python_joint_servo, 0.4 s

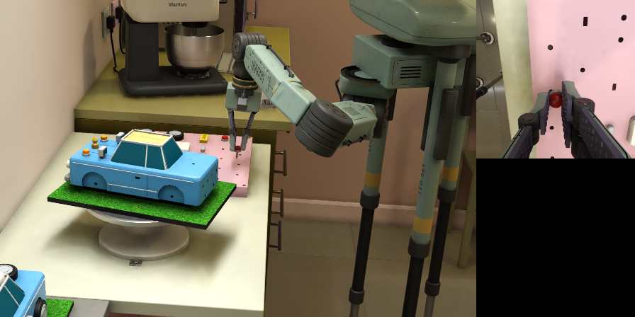R joints -55 100 63 137 -114 -98 25, 518 -85 942, 5 -3 -100, 93 -35 6, 13. Torso joints 611. Base. Camera 1087 1669 1662, -29 -88 -38, -96 29 5
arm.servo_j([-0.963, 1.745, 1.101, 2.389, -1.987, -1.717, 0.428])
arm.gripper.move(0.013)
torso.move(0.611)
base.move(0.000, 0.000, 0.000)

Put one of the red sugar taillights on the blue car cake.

arm.servo_j([-1.300, 1.614, 0.894, 2.436, -1.897, -1.686, 0.759])
arm.gripper.move(0.000)
